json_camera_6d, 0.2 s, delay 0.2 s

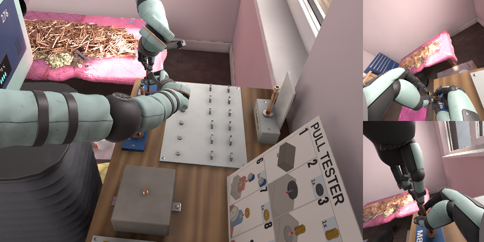R -120 -139 966, -82 0 58, 45 -63 63, 0, tips 13 30 105, 14 48 105, 5 37 62. L -111 -169 929, -5 69 72, 52 63 -57, 1, tips 14 -29 104, 13 -48 105, 5 -36 62. Base. Camera 668, 4 -69 -72
{"right": {"position": [-0.120, -0.139, 0.966], "rotation": [-0.367, -0.773, -0.518, 0.447, -0.635, 0.630], "gripper": 0.000, "thumb": [0.013, 0.030, 0.105], "index": [0.014, 0.048, 0.105], "middle": [0.005, 0.037, 0.062]}, "left": {"position": [-0.111, -0.169, 0.929], "rotation": [0.854, -0.347, 0.387, 0.518, 0.635, -0.574], "gripper": 0.001, "thumb": [0.014, -0.029, 0.104], "index": [0.013, -0.048, 0.105], "middle": [0.005, -0.036, 0.062]}, "base": [0.000, 0.000, 0.000]}

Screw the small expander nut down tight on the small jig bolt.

{"right": {"position": [-0.121, -0.139, 0.967], "rotation": [-0.367, -0.773, -0.517, 0.447, -0.634, 0.630], "gripper": 0.000, "thumb": [0.013, 0.031, 0.104], "index": [0.014, 0.048, 0.105], "middle": [0.005, 0.037, 0.063]}, "left": {"position": [-0.111, -0.169, 0.930], "rotation": [0.890, -0.298, 0.345, 0.453, 0.659, -0.600], "gripper": 0.000, "thumb": [0.014, -0.044, 0.099], "index": [0.016, -0.034, 0.099], "middle": [0.005, -0.036, 0.058]}, "base": [0.000, 0.000, 0.000]}
